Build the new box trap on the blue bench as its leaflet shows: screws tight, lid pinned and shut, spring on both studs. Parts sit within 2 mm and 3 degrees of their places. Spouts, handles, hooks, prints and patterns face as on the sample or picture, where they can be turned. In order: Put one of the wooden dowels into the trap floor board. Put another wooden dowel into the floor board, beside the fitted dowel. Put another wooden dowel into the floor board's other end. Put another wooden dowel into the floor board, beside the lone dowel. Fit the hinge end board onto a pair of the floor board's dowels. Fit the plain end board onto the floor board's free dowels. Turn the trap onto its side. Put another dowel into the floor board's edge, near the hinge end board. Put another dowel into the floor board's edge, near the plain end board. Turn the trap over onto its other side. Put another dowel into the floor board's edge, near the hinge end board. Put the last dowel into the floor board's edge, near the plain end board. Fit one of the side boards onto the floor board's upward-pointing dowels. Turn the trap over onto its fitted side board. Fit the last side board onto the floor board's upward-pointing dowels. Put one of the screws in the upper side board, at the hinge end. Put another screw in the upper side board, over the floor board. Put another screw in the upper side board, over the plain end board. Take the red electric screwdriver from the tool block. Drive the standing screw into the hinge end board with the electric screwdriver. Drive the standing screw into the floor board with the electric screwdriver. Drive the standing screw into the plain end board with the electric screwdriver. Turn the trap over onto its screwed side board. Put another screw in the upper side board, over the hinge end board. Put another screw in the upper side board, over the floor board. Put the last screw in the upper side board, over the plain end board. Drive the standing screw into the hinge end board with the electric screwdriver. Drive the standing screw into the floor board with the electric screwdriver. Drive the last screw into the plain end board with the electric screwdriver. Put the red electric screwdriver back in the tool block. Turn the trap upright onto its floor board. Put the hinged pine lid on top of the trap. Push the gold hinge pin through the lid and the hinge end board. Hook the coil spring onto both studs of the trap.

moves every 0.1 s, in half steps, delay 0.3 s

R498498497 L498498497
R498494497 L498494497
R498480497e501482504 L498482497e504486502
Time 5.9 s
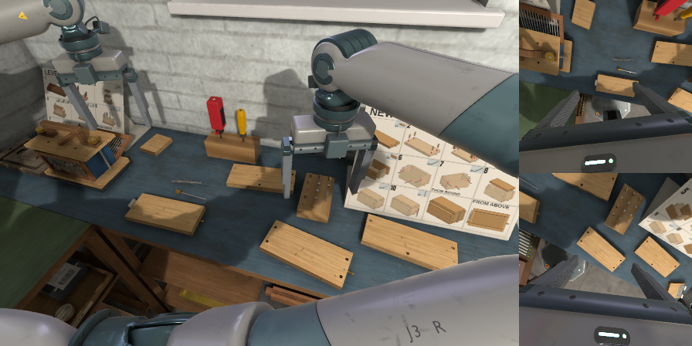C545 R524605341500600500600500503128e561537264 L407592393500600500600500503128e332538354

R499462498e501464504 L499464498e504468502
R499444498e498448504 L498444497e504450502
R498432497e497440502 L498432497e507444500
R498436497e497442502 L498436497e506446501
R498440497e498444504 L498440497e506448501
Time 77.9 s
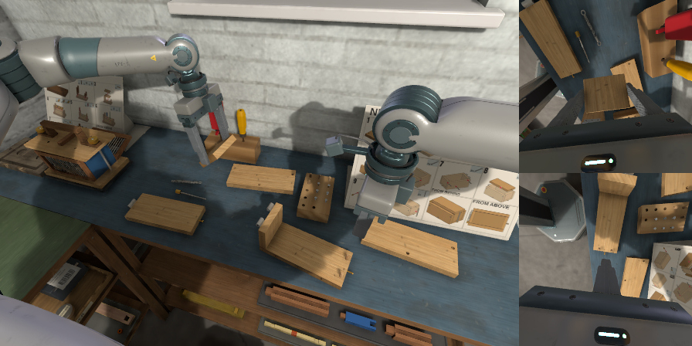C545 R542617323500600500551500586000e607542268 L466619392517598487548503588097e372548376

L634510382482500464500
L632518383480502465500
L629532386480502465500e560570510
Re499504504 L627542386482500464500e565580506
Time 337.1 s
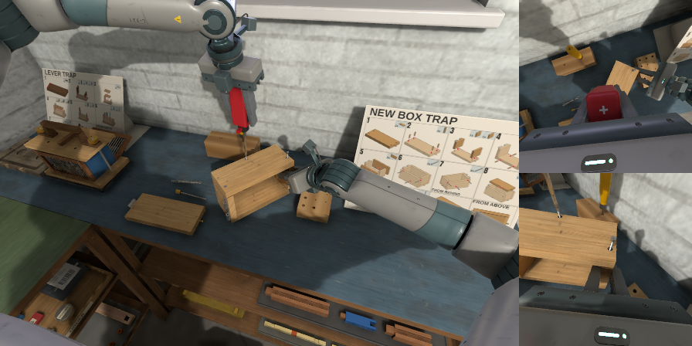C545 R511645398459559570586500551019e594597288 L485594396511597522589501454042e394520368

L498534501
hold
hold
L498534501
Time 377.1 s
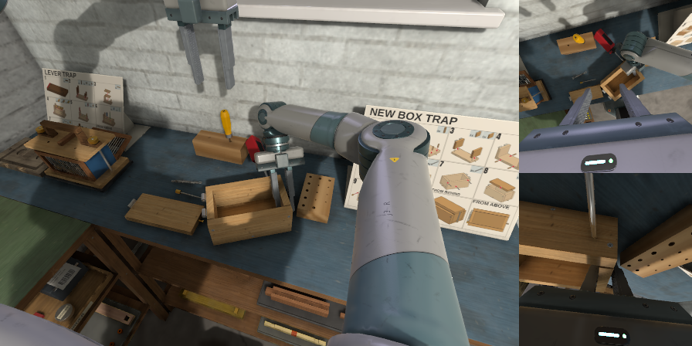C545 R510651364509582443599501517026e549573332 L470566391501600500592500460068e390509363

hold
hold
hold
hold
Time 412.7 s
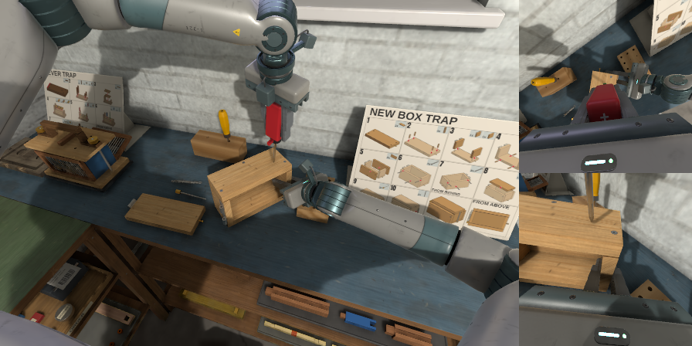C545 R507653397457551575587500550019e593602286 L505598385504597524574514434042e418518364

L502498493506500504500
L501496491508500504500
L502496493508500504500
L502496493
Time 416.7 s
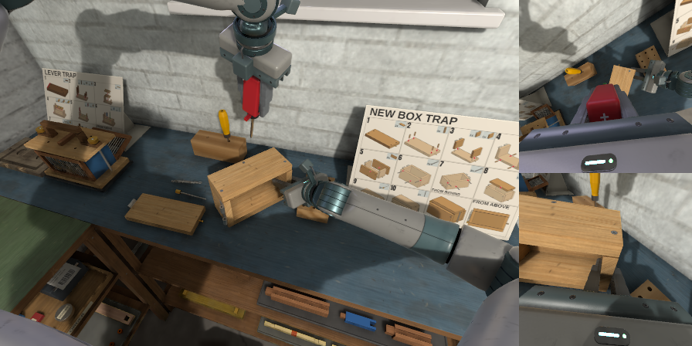C545 R507653397457551575586500550019e593601287 L489580388496593537578526443042e411504357

L428500573491484492500e436530517
L446502603491484492500e462540524
L452512626489482491500e481552530
L451528637489480491500e490560533
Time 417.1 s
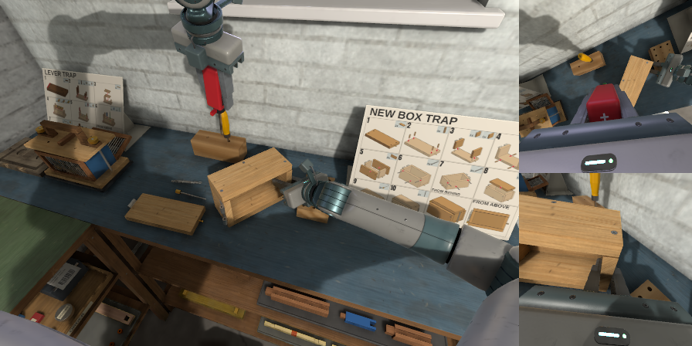C545 R507653397457551574586500550019e593601286 L470579394498595531584518449042e389505360

L446554634489480491500e493570536
L444576627490480491500e498576539
L443594618490480491500
L444602610491480492500
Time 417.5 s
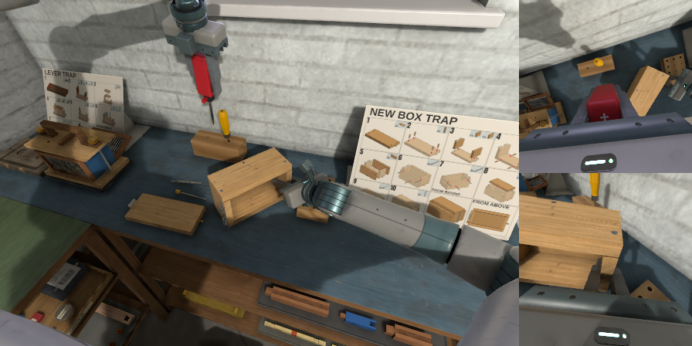C545 R507653397457551575587500550019e593601286 L461582415500597524590510458042e383513364

L447600598491482492500
L454592587492484494500
L465570567494488496500
L477548546497490497500
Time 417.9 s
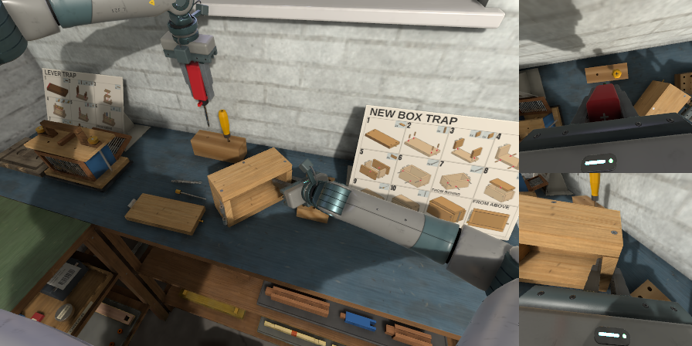C545 R507653397457551574587500550019e593601286 L452597435503599517595503468042e382526370

L489524523
L496508508500498500500
hold
hold
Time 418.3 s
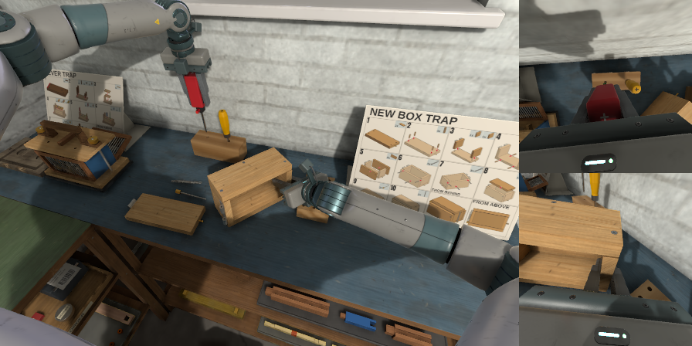C545 R507653397457551575587500550019e593601286 L446609446504599513597499475042e385537374

hold
hold
hold
hold
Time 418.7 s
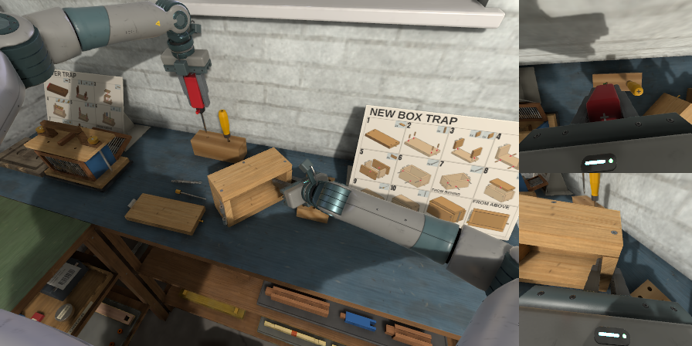C545 R507653397457551575587500550019e593601286 L446609447504599513597499475042e385538375

L501498497
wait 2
L501508497
L501518497
L501524497
L499524498
L499520498
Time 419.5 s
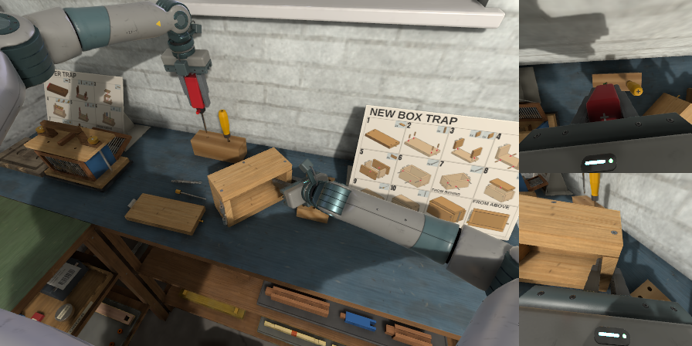C545 R507653397457551575587500550019e593601286 L446610446504599513597499475042e385539375

L499518498
L499514498
L499510498
L499506498
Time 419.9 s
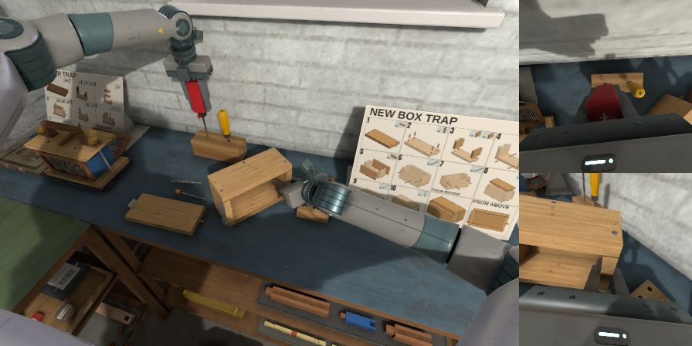C545 R507653397457551575587500550019e593601286 L446614446504599513597499475042e385541375

hold
hold
hold
L501510497
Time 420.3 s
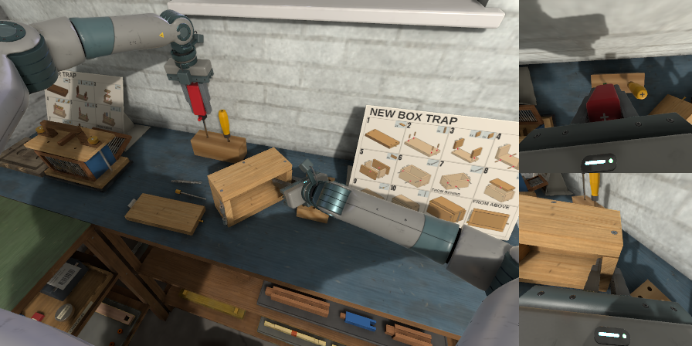C545 R507653397457551575587500550019e593601286 L446616446504599514597500475042e385542375

L501524497
L501542497
L501552497e508526506
L501552497
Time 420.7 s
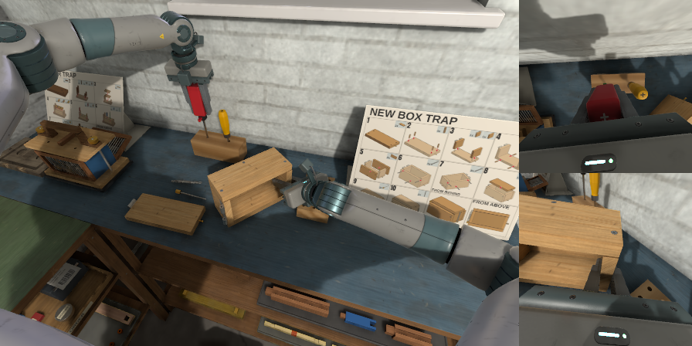C545 R507653397457551575587500550019e593601286 L446617446504599514597500475042e385542375

L501546497
L501534497
L499526498
hold
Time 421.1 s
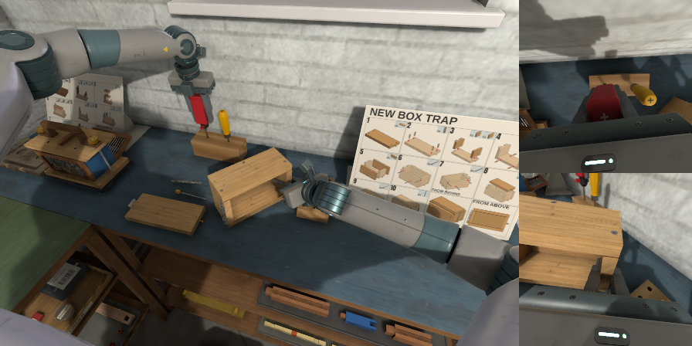C545 R507653397457551575587500550019e593601286 L446626446504599514597500475042e385545376

L499506498
hold
hold
L501498497500500500520
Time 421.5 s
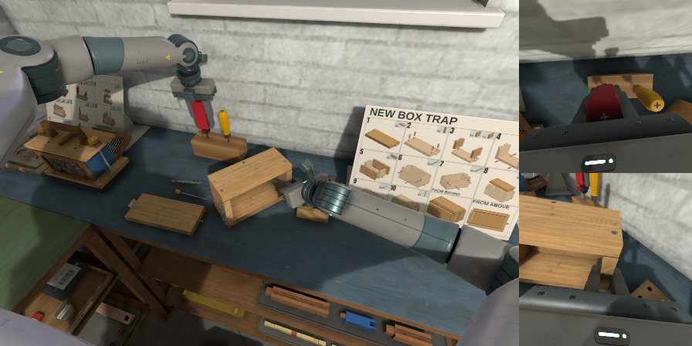C545 R507653397457551575587500550019e593601286 L446630446504599514597500475042e385548377

hold
hold
hold
hold
hold
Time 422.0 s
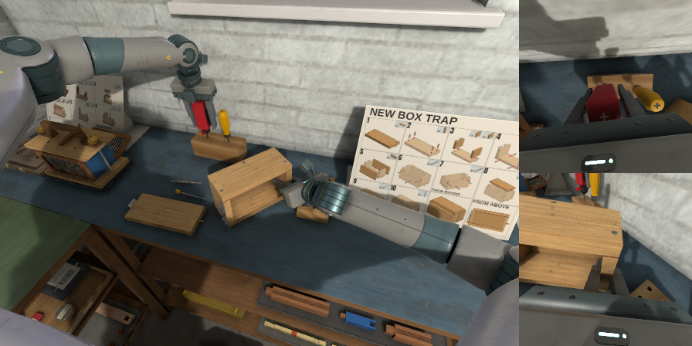C545 R507653397457551575587500550019e593601286 L446630446504599514597500475059e385548377

L499486496
L498468494
L497444491
L496428489
L496416487
L496412487
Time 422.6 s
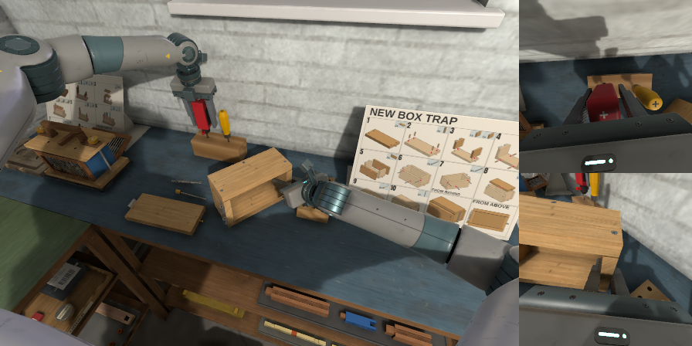C545 R507653397457551575587500550019e593601286 L446628446504599514597499475062e385547377

L496412487
L494416487e500456487
L492422488500498500500
L485434486499494498500
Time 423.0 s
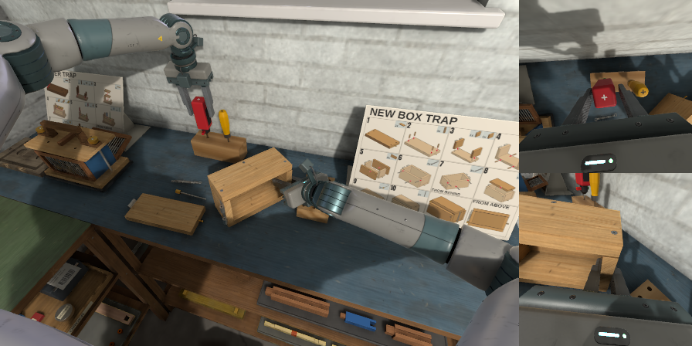C545 R507653397457551575587500550019e593601286 L446616444504599514597499475062e383540375

L463454485500484494500
L439476481498470488500
L409494476498454482500
L389504470496440476464
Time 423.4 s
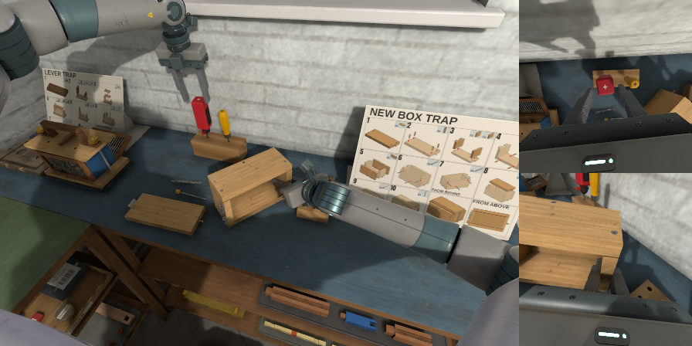C545 R507653397457551575587500550019e593601286 L445602442504599514597499476062e381533373

L391524471494432475500
L407546474491430473500e387528466
L439578483489430472500e418540477
L465606489488430470500e439552487
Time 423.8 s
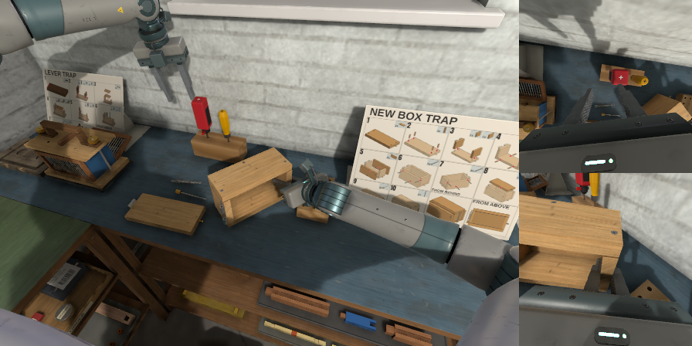C545 R507653397457551574587500550019e593601286 L432600439510598515600490499044e364532369

L487634494486428471500
L497652499483424470500
L505656503481426468500
L509650508482430470500e499580515
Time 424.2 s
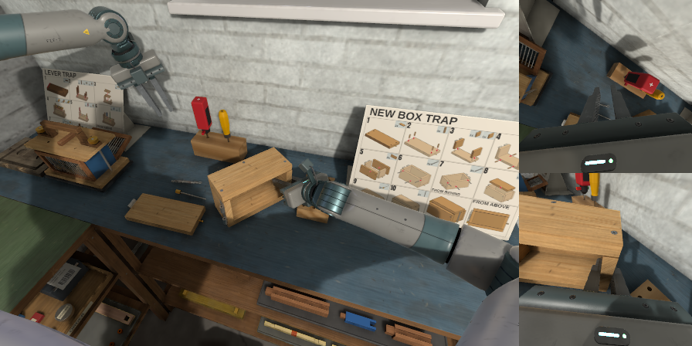C545 R507653397457551575587500550019e593601286 L419611436520597516589476539026e347537364

L512630523483440474500e517570520
L519606542484450478500
L526574565489464485500
L531548578494476489500
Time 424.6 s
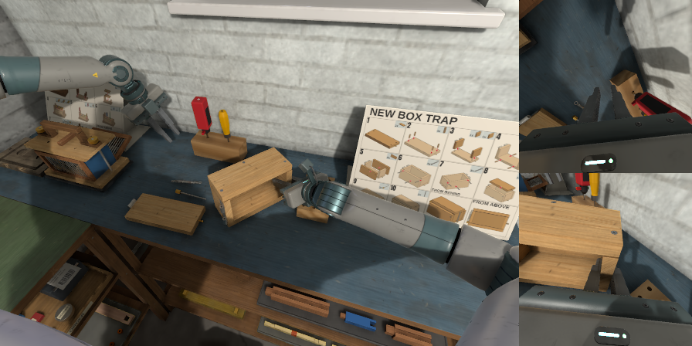C545 R507653397457551575587500550019e593601286 L419637436529594516559469574026e343551365

L529524573498488494500
L522510558
L513502533
hold
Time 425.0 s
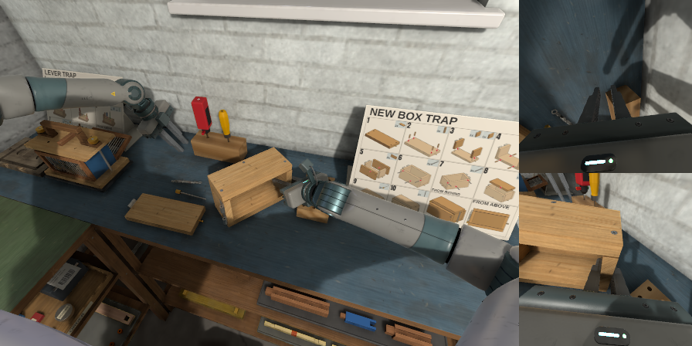C545 R507653397457551575587500550019e593601286 L423652445535592516536471589026e351561370

L501498504
hold
hold
hold
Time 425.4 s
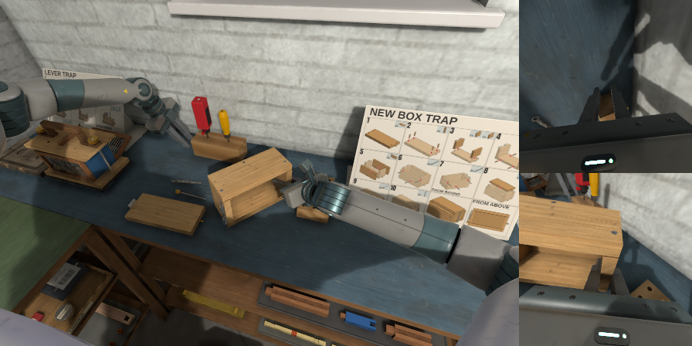C545 R507653397457551575587500550019e593601286 L426653453536592517533471590026e358565373

hold
L511498494
L522498490500498500500
L534496488
L538496487
L539498489500498500500
